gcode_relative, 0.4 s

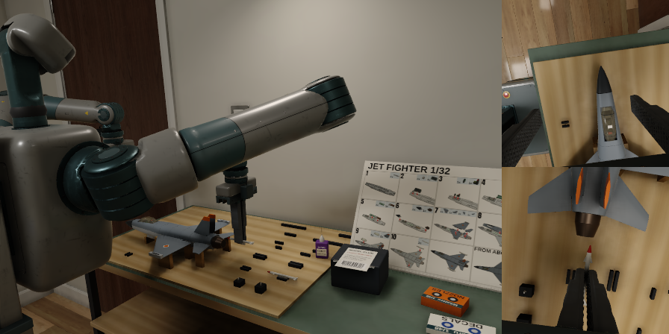R 502 -156 889, 0 0 -100, 100 0 0, 5. L 454 299 991, 0 1 -100, 100 0 0, 128. Base. Camera -350 -816 1315, 80 57 -20, 57 -82 -6

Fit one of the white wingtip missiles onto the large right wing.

T1 G91 G1 X59.8 Y73.5 Z1.9 A0.0 B0.0 C0.0 S5.4
T2 G91 G1 X0.3 Y0.5 Z-0.3
